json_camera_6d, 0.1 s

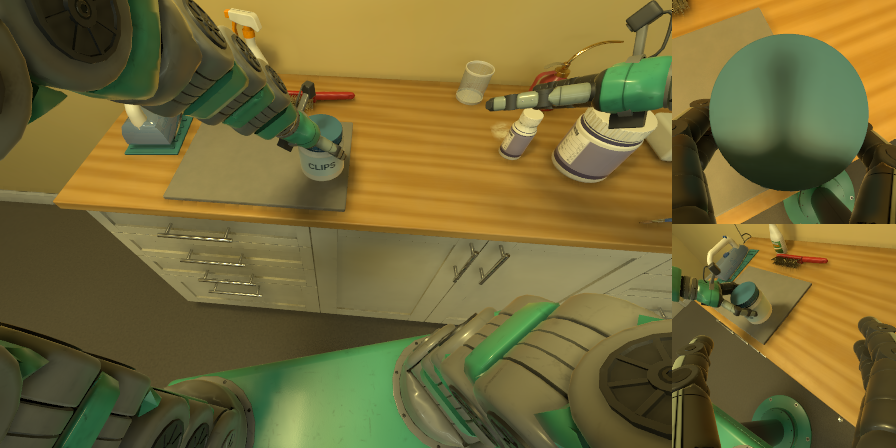R 271 -180 443, -62 -18 76, 77 -30 56, 126, tips 0 -75 146, 12 74 147, -12 74 147. L -37 -170 659, 34 3 94, 84 45 -31, 90, tips 0 56 146, 12 -51 147, -12 -51 147. Camera 580, 0 -56 -83
{"right": {"position": [0.271, -0.180, 0.443], "rotation": [-0.127, -0.937, -0.324, 0.771, -0.299, 0.562], "gripper": 0.126, "thumb": [0.000, -0.075, 0.146], "index": [0.012, 0.074, 0.147], "middle": [-0.012, 0.074, 0.147]}, "left": {"position": [-0.037, -0.170, 0.659], "rotation": [0.434, -0.892, -0.125, 0.835, 0.451, -0.315], "gripper": 0.090, "thumb": [0.000, 0.056, 0.146], "index": [0.012, -0.051, 0.147], "middle": [-0.012, -0.051, 0.147]}}

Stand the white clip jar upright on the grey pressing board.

{"right": {"position": [0.271, -0.180, 0.443], "rotation": [-0.128, -0.938, -0.323, 0.771, -0.299, 0.562], "gripper": 0.126, "thumb": [0.000, -0.075, 0.146], "index": [0.012, 0.074, 0.147], "middle": [-0.012, 0.074, 0.147]}, "left": {"position": [-0.082, -0.191, 0.676], "rotation": [0.416, -0.902, -0.113, 0.854, 0.431, -0.292], "gripper": 0.075, "thumb": [0.000, 0.025, 0.144], "index": [0.012, -0.027, 0.145], "middle": [-0.012, -0.027, 0.145]}}
